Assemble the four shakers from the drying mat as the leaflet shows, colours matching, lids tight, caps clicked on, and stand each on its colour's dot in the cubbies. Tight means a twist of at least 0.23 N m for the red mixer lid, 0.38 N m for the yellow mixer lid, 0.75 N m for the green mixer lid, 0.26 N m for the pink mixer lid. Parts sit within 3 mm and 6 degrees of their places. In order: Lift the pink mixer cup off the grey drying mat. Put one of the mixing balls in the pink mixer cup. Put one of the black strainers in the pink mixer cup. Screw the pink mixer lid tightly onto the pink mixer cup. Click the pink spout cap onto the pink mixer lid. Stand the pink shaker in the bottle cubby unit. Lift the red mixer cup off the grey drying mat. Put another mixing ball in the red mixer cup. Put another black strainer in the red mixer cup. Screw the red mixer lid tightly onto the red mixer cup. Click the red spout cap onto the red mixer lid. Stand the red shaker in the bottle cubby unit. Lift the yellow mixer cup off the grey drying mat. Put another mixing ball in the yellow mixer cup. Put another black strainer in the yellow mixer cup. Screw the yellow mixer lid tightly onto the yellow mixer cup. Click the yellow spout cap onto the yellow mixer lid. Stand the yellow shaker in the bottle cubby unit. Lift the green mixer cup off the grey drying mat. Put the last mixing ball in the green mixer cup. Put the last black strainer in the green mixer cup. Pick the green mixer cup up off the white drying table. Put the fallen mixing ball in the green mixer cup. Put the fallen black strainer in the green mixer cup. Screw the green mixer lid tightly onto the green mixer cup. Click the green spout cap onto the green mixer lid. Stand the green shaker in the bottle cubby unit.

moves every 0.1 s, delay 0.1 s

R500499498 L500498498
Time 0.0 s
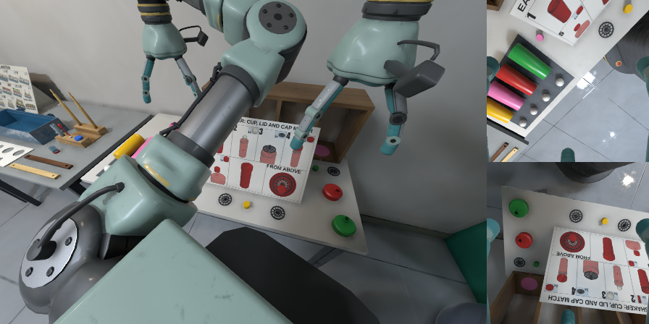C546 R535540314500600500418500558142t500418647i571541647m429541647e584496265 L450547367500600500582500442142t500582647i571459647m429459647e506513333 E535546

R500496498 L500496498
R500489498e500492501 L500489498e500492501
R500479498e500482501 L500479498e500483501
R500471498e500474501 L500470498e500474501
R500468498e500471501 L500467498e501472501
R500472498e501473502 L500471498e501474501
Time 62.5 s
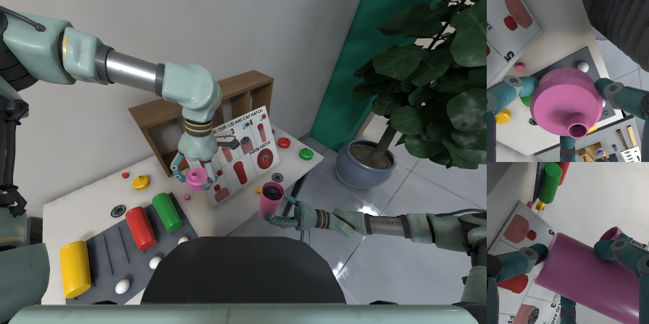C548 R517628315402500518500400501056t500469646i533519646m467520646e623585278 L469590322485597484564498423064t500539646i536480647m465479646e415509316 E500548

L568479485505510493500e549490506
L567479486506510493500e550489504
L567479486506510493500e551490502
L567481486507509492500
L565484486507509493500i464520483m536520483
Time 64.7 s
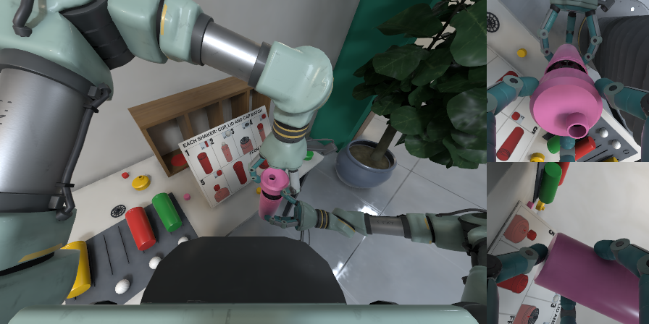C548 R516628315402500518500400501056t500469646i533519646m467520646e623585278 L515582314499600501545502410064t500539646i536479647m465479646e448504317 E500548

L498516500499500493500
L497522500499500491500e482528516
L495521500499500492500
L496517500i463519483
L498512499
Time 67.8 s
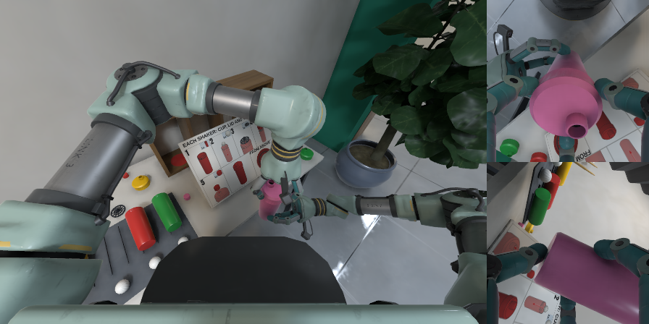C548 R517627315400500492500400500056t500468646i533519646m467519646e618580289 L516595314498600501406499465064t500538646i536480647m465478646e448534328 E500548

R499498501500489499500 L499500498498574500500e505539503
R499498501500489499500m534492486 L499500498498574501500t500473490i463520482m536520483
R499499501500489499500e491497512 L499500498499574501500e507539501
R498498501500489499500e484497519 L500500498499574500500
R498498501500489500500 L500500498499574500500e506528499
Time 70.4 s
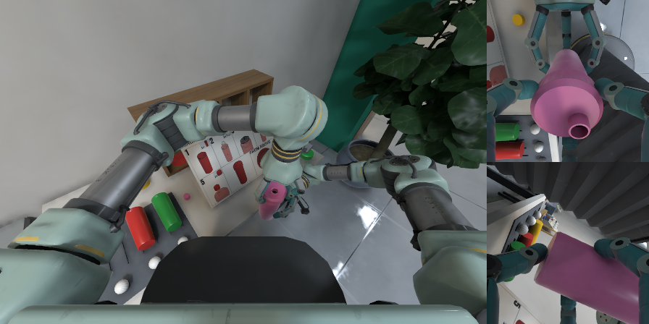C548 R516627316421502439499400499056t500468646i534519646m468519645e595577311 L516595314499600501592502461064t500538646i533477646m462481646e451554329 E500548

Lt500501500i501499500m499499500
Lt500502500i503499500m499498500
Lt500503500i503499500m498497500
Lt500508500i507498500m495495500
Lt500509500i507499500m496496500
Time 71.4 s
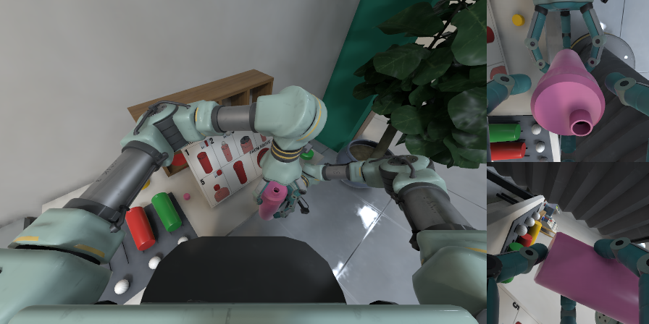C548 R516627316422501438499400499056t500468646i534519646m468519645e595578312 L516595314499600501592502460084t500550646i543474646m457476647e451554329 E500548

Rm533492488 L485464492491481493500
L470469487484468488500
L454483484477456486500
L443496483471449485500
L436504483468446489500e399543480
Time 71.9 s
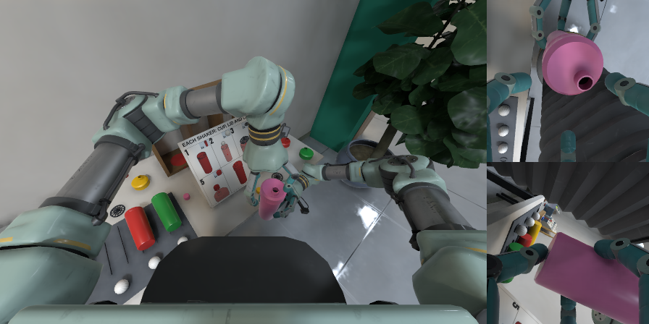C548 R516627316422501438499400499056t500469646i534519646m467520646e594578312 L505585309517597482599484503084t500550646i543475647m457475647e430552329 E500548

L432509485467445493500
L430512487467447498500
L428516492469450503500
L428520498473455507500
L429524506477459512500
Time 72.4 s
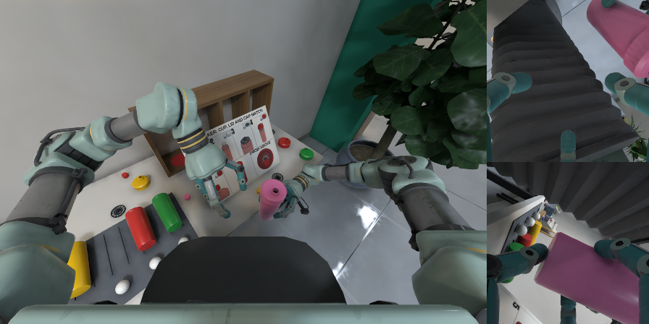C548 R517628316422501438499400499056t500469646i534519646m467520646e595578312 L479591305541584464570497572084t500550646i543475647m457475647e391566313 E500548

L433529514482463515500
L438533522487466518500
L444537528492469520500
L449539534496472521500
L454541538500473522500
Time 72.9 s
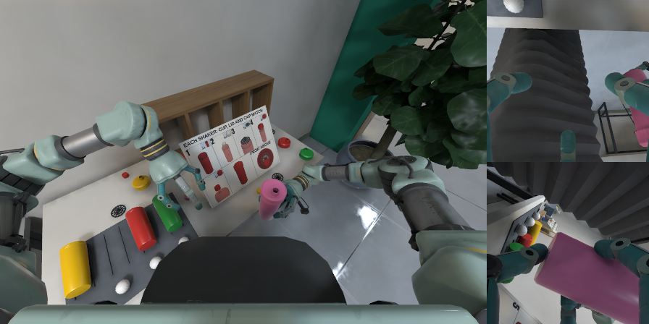C548 R517628316422501438499400499056t500469646i534519646m467520646e595578312 L457603313539586467531522593084t500550646i543475647m457475647e374566299 E500548

L458541542503475522500
L461542544506475522500
L463541546509476522500
L464542546511476521500
L465542546514476520500
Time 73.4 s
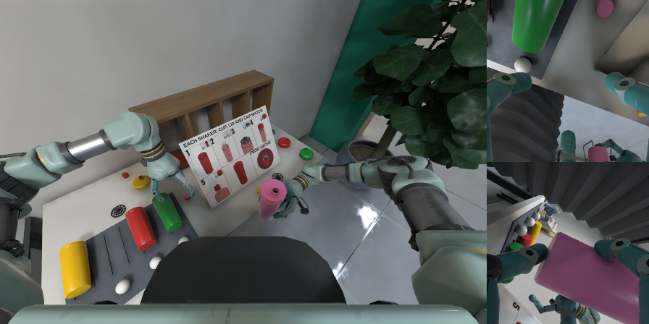C548 R517628316422501438499400499056t500469646i534519646m467520646e595578312 L438622332519597484487519597084t500550646i543475647m457475647e372567297 E500548

L470542539514478518500
L477540530514482515500
L486532518510487510500
L494520509
L498508503
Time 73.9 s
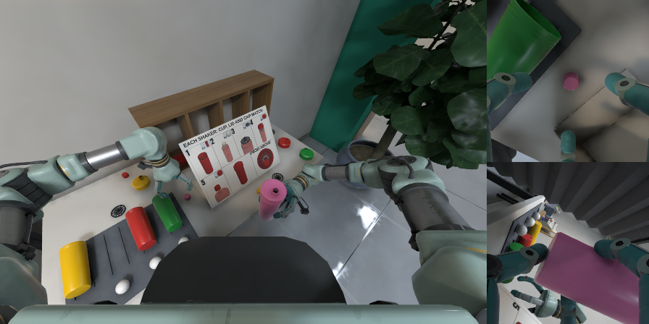C548 R517628316422501438499400499056t500469646i534519646m467520646e595578312 L428637345502600501462500593084t500550646i543475647m457475647e374573297 E500548

hold
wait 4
L502498499
hold
hold
hold
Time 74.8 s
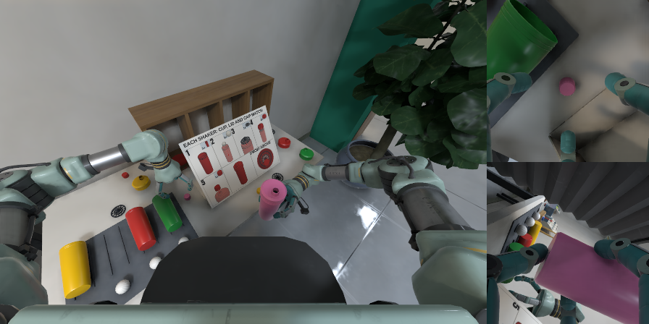C548 R517628316422501438499400499056t500469646i534519646m467520646e595578312 L428637345502600502462499592084t500550646i543475647m457475647e375574297 E500548

hold
L508509498501500501500t500491501i493504500m507504500
L514521497t500488501i490506500m511506500
L517533496t500488500i490506500m511506500
L514537498t500487500i489506500m511506500
L508535498t500496499i496502499m504502499
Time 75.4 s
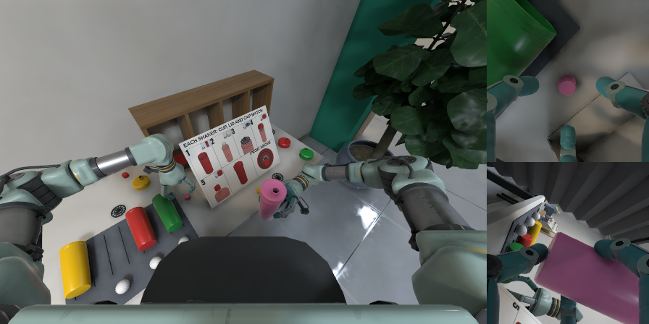C548 R517628316422501438499400499056t500469646i534519646m467520646e595578312 L432644345501600503462498592060t500538647i534481647m467481647e378579298 E500548

L504530498t500489497i487508496m513507496
L501521498t500499500i498501500m502501500
L500514499t500491498i490506497m509505497
L500507499t500501502i502499502m498499502
Lt500495499i493504498m507504498
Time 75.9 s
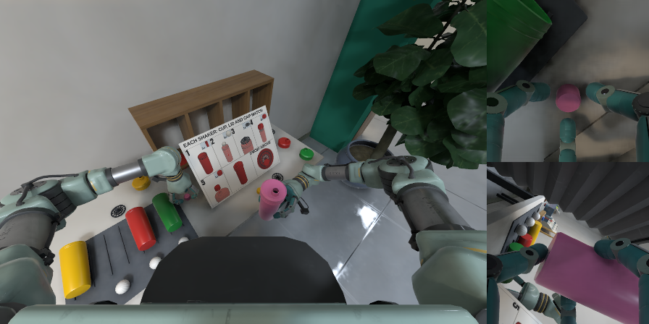C548 R517628316422501438499400499056t500469646i534519646m467520646e595578312 L434654344501600503462498592041t500529646i524486645m476486645e380584297 E500548

Lt500503501i504498502m497498502
Li503498501
Ri465492485
hold
Lt500492500i493504500m507504500
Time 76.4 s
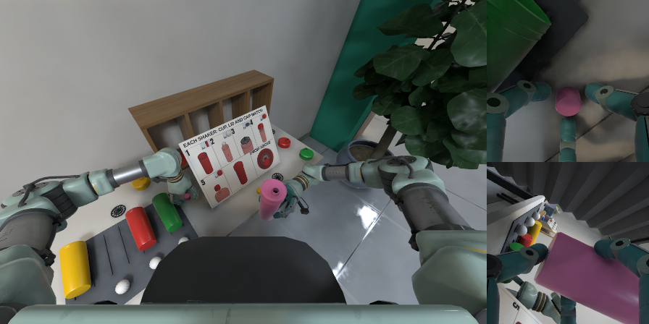C548 R517628316422501438499400499056t500469646i534519646m467520646e595578312 L434655344501600503462498592042t500529646i525486646m475485646e380584297 E500548

Lt500489500i490506500m510506500
Lt500488500i490506500m510506500
Lt500488500i489506500m511506500
Lt500496498i493504497m507504497
Lt500489493i483510489m516510489
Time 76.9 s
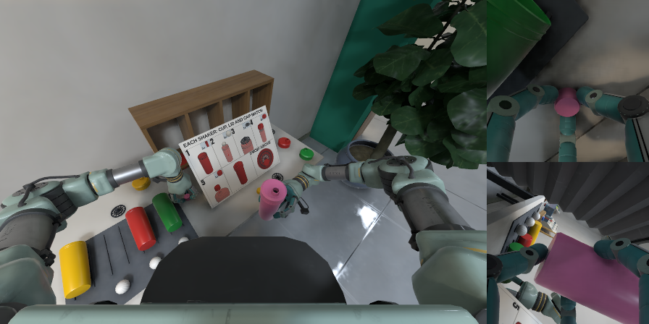C548 R517628316422501438499400499056t500469646i533519646m467520646e595578312 L433655344501600503462497592022t500518648i517490648m483490648e380584297 E500548

Lt500481488i475515481m525515481
Lt500480488i475514482
L500490499i476513484m524513484
L500475498500501501500t500481489
L502458491498503504500t500481490i476514484
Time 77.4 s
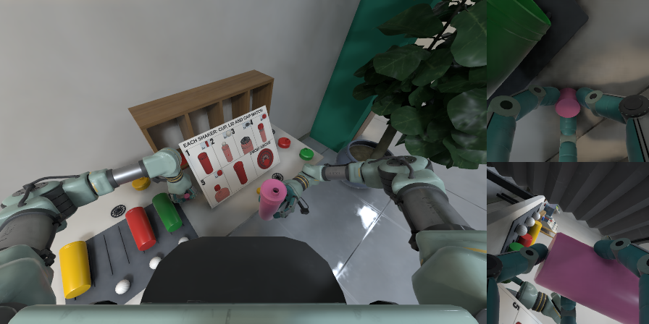C548 R517628316422501438499400499056t500469646i533519646m467520646e595578312 L434654344501600503462498592020t500518645i516491646m484491646e379583297 E500548

L508446480494506508500
L517443469491509512500
L526445461489511514500
L533450458488513514500
L538453456488513513500
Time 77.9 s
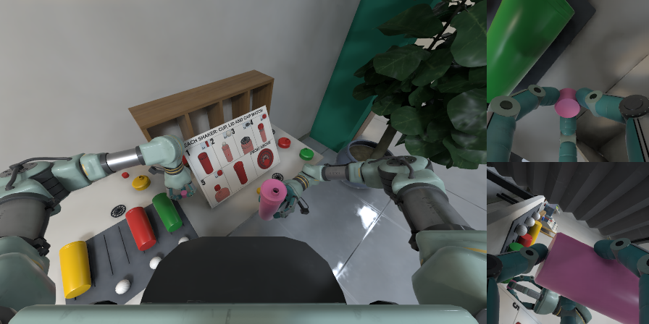C548 R517628316422501438499400499056t500469646i533519646m467520646e595578312 L438635335489599495471501596020t500518645i516491646m484491646e384568307 E500548

L542455458489514511500
L545455461490514508500
L548454465491515505500
L550453469492515502500
L553453473493516500500e553464523
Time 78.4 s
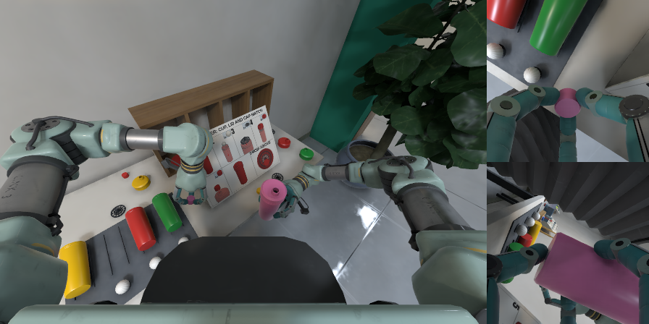C548 R517628316422501438499400499056t500469646i533519646m467520646e595578312 L453619321476596487487511599020t500518645i516491646m484491646e398554319 E500548

Rm533491487 L554454477495516497500e552467518
L556454482497517495500e551473515
L557454486499517492500e547474511
L558455489500518490500
L558457492502518489500
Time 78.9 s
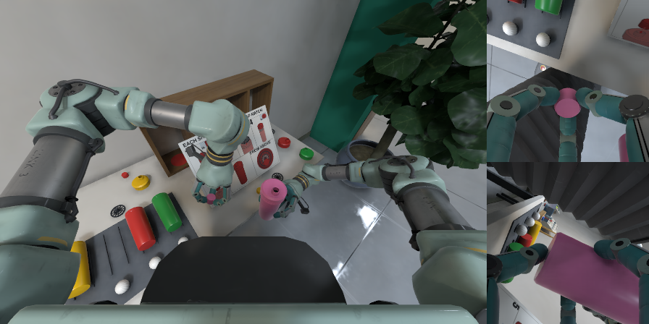C548 R517628316422501438499400499056t500469646i533519646m467520646e594578312 L474601312476596486510516598020t500518645i516491646m484491646e419540326 E500548

Ri465493486 L558458494503518488500
L559458495505518487500
L560459496505518487500
L560461496506518487500e544491499
L554469497506517488500e539501500
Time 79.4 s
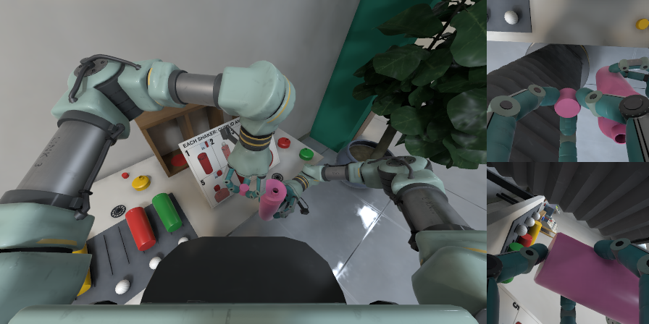C548 R516628316422501438499400499056t500469646i533519646m467519646e594578312 L498585311489599495536509593020t500518645i516491646m484491646e436531327 E500548

L544483497506514490500e532510501
L530494498504510492500e522512501
L516500499e512510501
Le504507501
hold
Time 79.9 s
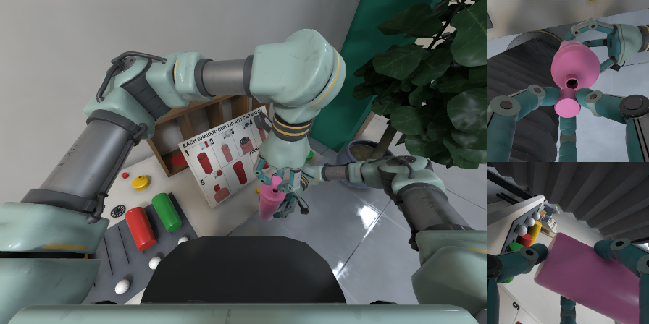C548 R516628316422501438499400499056t500469646i533519646m467519646e594578312 L515578310501600502553498585020t500518645i516491646m484491646e448532327 E500548

hold
hold
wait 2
L497500499
hold
hold
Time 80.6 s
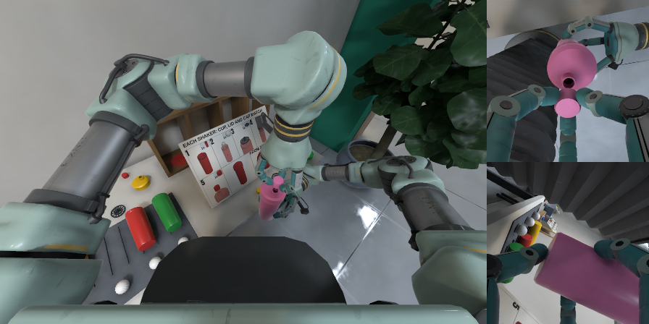C548 R516628316422501438499400499056t500469646i533519646m467519646e594578312 L516578310502600502553497585020t500518645i516491646m484491646e449532327 E500548

hold
hold
L499506502499500501500
L499513506498500501500
L500518505t500482490i476515483
L501518501
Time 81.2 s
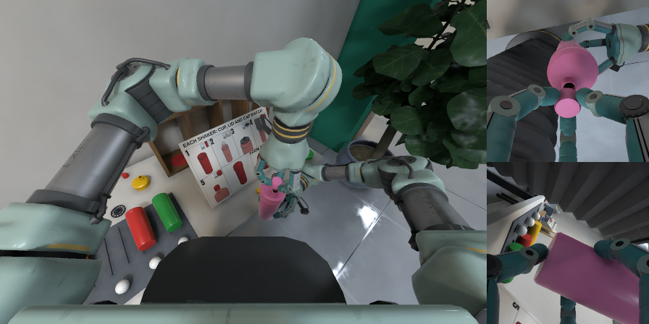C548 R516628316422501438499400499056t500469646i533519646m467519646e594578312 L515581312501600501553499585020t500518645i516491646m484491646e448534328 E500548

L501514497
L501511495500500500500
L501508495
L501508496
L500510498
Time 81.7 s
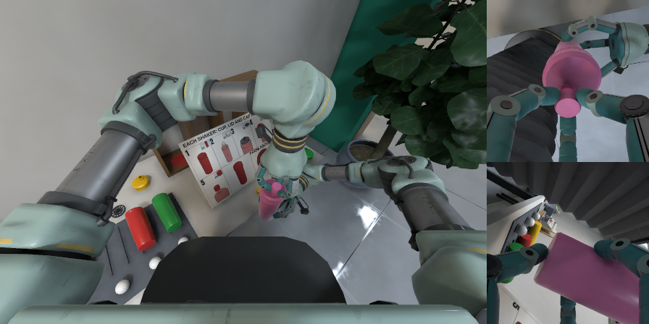C548 R516628316422501438499400499056t500469646i533519646m467519646e594578312 L516586311501600500553499585020t500518645i516492646m484491646e449539328 E500548

L498513499
L498513500
L498512500
L498511499
Rt500509497 L498510499
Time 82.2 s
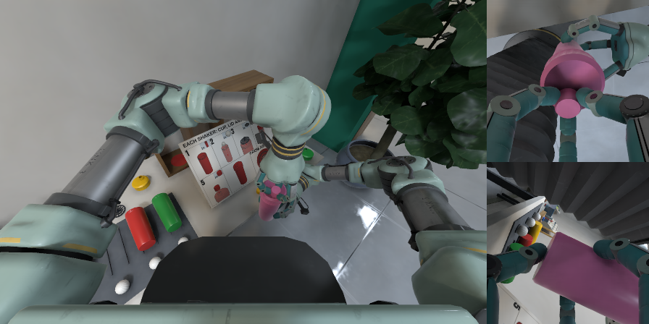C548 R517628316422502438499400499056t500467647i533518646m466518646e594578312 L516591311501600500553499585020t500518645i516492646m485491646e449543329 E500548

Rm534493487 L498509498
L498505499
L498499499e501505500
L498493499
L499488499
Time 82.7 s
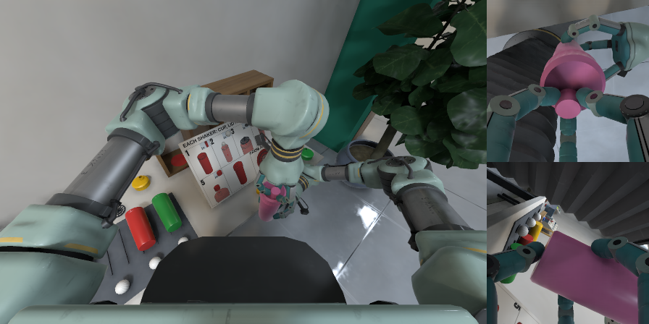C548 R516628316422502438499400498057t500466647i533516646m467516646e594578312 L516591311501600500553499585020t500518645i516492645m484492646e449544329 E500548

L499486498
hold
L499492498
hold
hold
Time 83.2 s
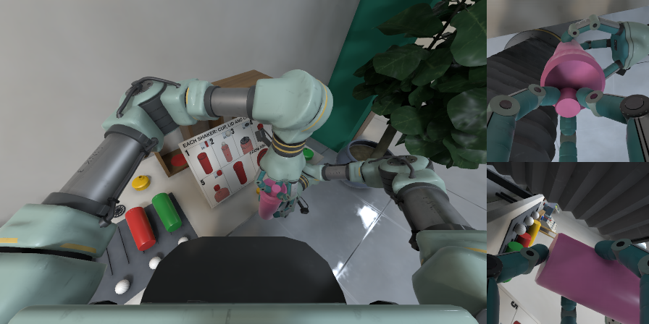C548 R516627316422501438500400499056t500470646i533520646m467521646e594578312 L516588311501600500553499585020t500518645i516492645m485492646e449541329 E500548

L499496499
hold
Rt500503499i483493496m517494496
Rt500499500i500499500m500499500
Rt500498500i501500500m499500500
Rt500497500i501501500m498501500
Rt500496500i502501500m498501500
Rt500488500i506503500m494503500
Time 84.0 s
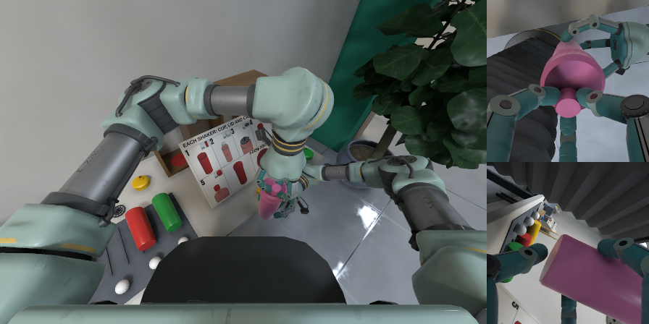C548 R516627316422501438499400499063t500467646i536522646m464522646e594578312 L516588311501600500553499585020t500518645i516492645m485491646e449541329 E500548

Rt500480501i515508500m486507500
Rt500479501i516509500m485508500
Ri510505500m491504500
Ri502501500
hold
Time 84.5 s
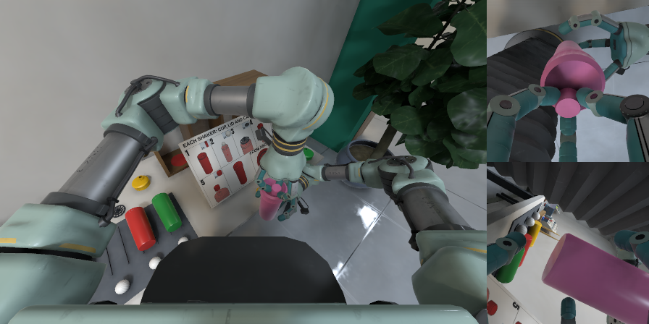C548 R516628316422501438499400499100t500443647i552530647m450529646e594578312 L516588311501600500553499585020t500518645i516492645m485491646e449541329 E500548

Rt500499500
R503498502
R511498509
R520498516 L500499499500491500500
R527498521 L502499500501475500500
R524494520492498492500 L504499501501457500500e502480497
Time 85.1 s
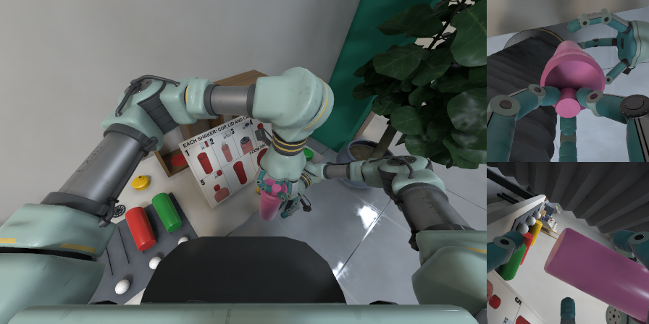C548 R520627319422501438499400499100t500442647i551530647m450529646e594578312 L516588311501600500550499587020t500518645i516492645m485491646e449541329 E500548

R512487516477496478500 L505498501501443500500e502474496
R500480510463493464500 L505498502501435499500e501472495
R492476507454492454500 L504498503502432499500
R490475506452492449500 L503498505502431499500
R489475505453493447500 L503498506502430499500
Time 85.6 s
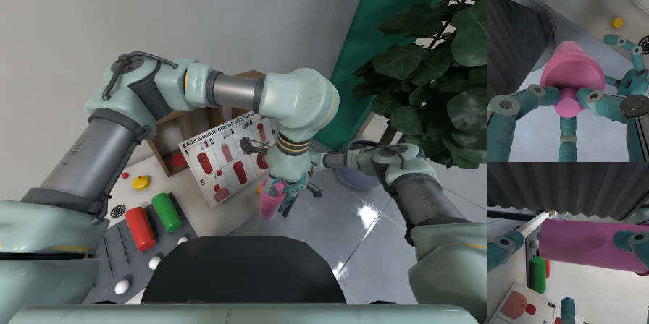C548 R524622325427504431463413534100t500442647i551530647m450529646e589573316 L518588312500600502474498596020t500518645i516492645m485491646e450530327 E500548

R490475505455494446500 L502498506502430499500i476513484m524513484
R490475505457495445500e471478515 L501498506502431499500e506468488
R489479501464496452500e477483511 L499498506502432499500e505471488
R486486492476497468500e488490505 L497498506501433499500
R483494481e500497500 L496498506501436499500
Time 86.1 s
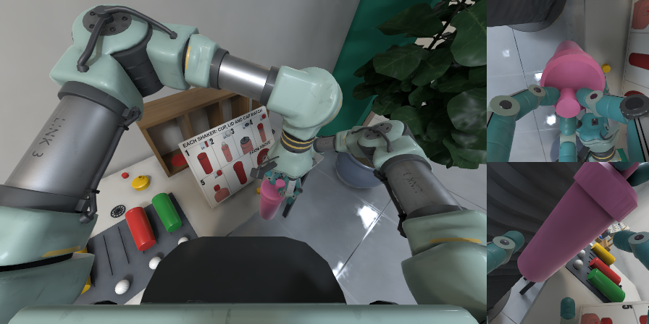C548 R521614327438509422422487561100t500442647i551530647m450529646e579562323 L519588315498600504406496535020t500518645i516491645m485491646e452516322 E500548

R479499473e509503496 L496498505501443499500
R477501469e510505496 L496498503501457500500
R476502467e509504496 L497498501501474500500
R477502470
R481502475
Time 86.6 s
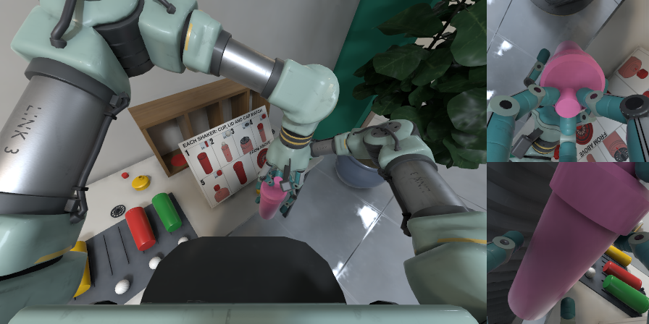C548 R513614317440509421420498561100t500442647i551530647m450529646e581561323 L518588317496600503404497472020t500518645i516491645m485491646e454506317 E500548

R486501482
hold
hold
hold
hold
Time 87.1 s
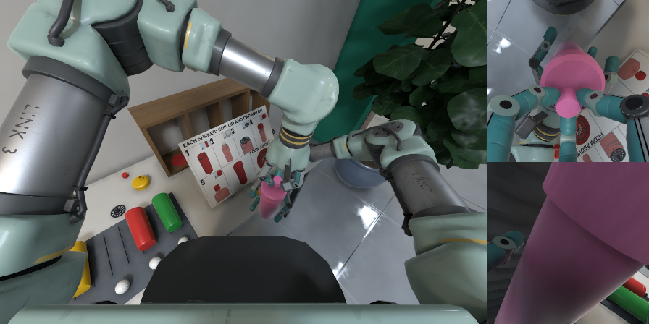C548 R509614312439509421421498561100t500442647i551530647m450529646e582561322 L518587317496600504405497470020t500518645i516491645m485491646e454506317 E500548

hold
hold
hold
Rt500501500i499499500m502499500
Rt500510500i491495500m509495500
Rt500511500i490494500m511494500
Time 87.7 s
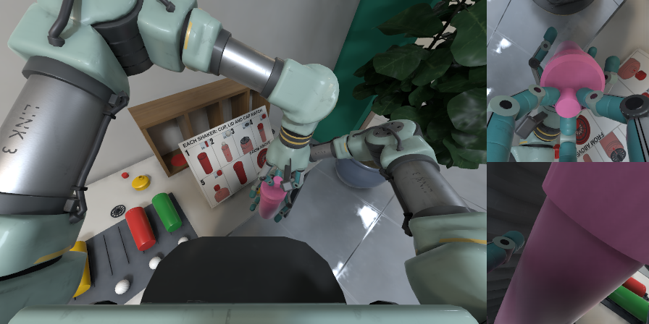C548 R509614312439509421421498561099t500443647i550529647m451528646e582561322 L518588317496600504404497471020t500518645i516491645m485491646e454506317 E500548

Rt500509500i490494500m511494500
Rt500505500i490494500m510494500
Rt500511500i490494500m510494500
Rt500512500i490494500m510494500
Rt500512500i489494500m510494500
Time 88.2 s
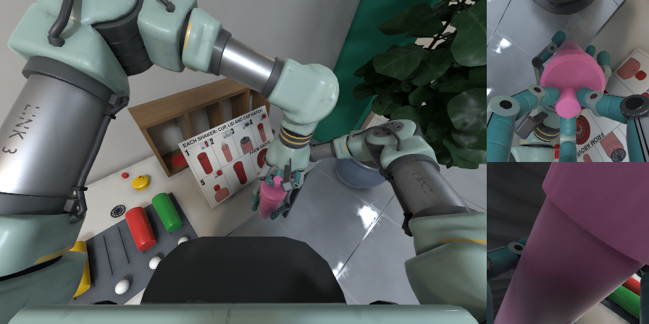C548 R509614312439509421421498561063t500459647i534520647m467519647e582561322 L518588317496600504404497471020t500518645i516491645m485491646e454506317 E500548

Rt500500499i489494500m510494500
Rt500503499i499499500m502498500
Rt500508498i499498498m502497498
Rt500511498i494496497m506496497
Rt500510498i493495497m506495497
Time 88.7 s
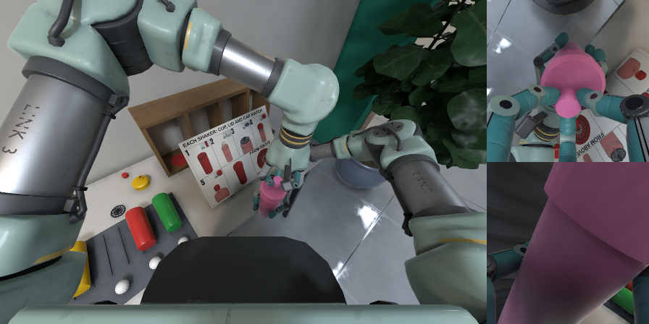C548 R509614312439509421421498561049t500464647i526516646m475517646e582561322 L518587317496600504404497471020t500518645i516492645m485491646e454506317 E500548

Ri495496498
Ri497496499
Ri498497499m503495499
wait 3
Ri499496500m502494499 Lt500482491i476514484m523515484
hold
R498499498
Ri497496499m503496499
hold
hold
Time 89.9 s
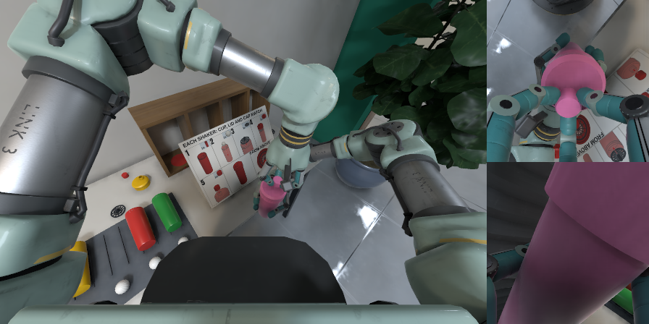C548 R509614312439509421421497561045t500465646i523515645m477516645e582561322 L518587317496600504404497471020t500518645i516492645m485492646e454506317 E500548

Lt500483492i478512487m521513486
Lt500492497i490506495m510506495
Lt500501500i501500500m500500501
Lt500502500i501499500m499499500
Lt500503500i502499500m498499500
R499498499 Lt500503499i502498499m497498499
Lt500508500i507495500m492495500
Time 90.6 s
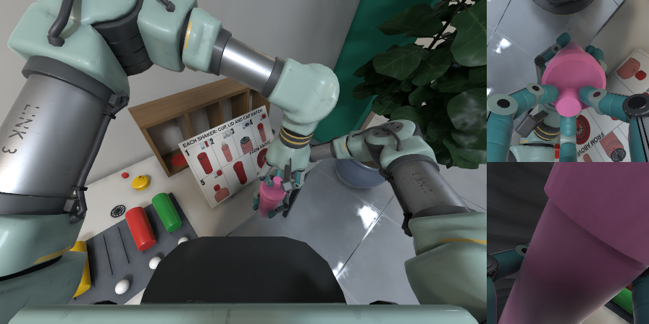C548 R508615311439509421421497561044t500465646i523515645m477516645e582561322 L518587317496600504404497471027t500522646i519491646m482490646e454506317 E500548

Lm492495500
Lt500505501i505496501
hold
Li501499500
Ri498497499m503494499 L499496499i501499500
L499491498
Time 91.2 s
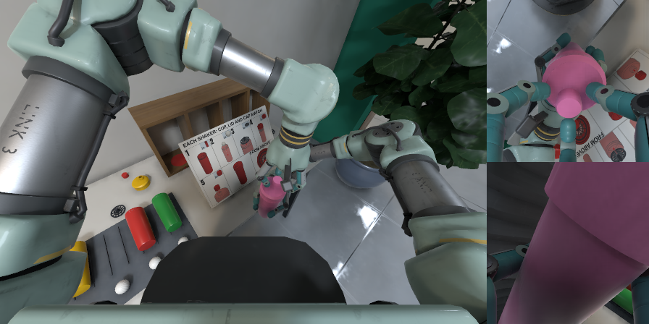C548 R509614312439509421421498561044t500465646i523515645m477516645e582561322 L518587317496600504404497471043t500530647i525486646m474485646e454506317 E500548

L499484499
Ri498496499m503496499 L499479498
L499476499
L499476498
R508496498500501499500 L499477499
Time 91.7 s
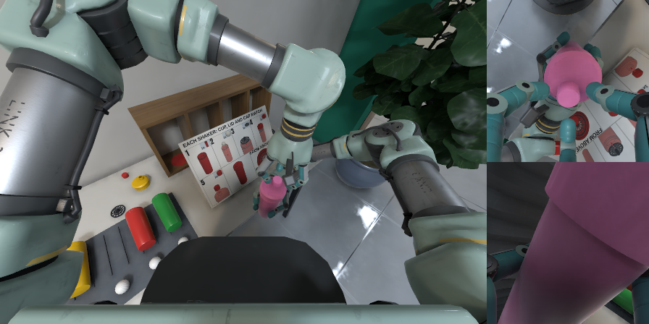C548 R508614312439509421421498561044t500465646i522515644m477516645e582561322 L518582317496600504404497471043t500530647i526485646m474485646e453503315 E500548

R520494498500502499500 L499480499
R536489498500503499500 L499485499
R549486497500504500500 L499491498
R558483496500504500500
R561483496500504500500e548491472
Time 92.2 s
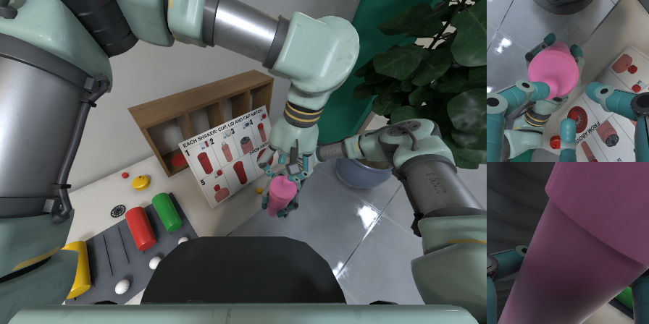C548 R520612311437509423423498563044t500465646i522515644m477516645e593557317 L518575317496600504404497471043t500530647i526485646m474485646e453499313 E500548

R556484496500504500500
R547486497500503500500
R532490497500502500500e524500481
Re512502490
R506497498
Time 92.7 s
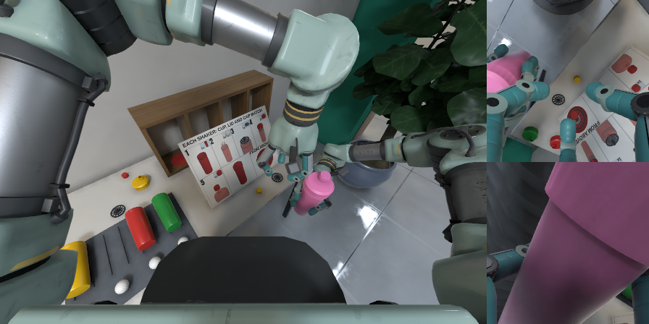C548 R538607311433509426426498567044t500465646i522515644m477516645e605554309 L518575317496600504404497471043t500530647i526485646m474485646e452499313 E500548

hold
hold
hold
B500499501
B502494506
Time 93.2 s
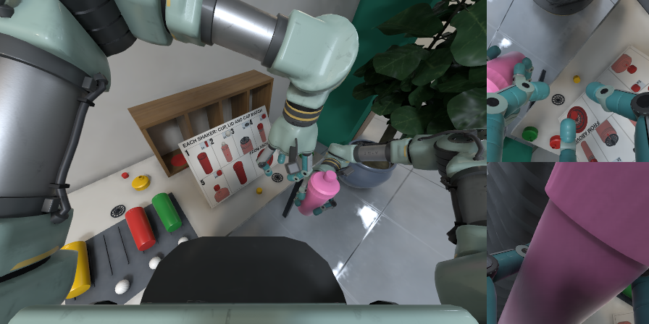C548 R540607311433509426426498567044t500465646i522515644m477516645e607555307 L518575317496600504404497471043t500530647i526485646m474485646e452499313 E500548

B505486516
B509476527
B513467538
B516459547
R502499500 B519452556
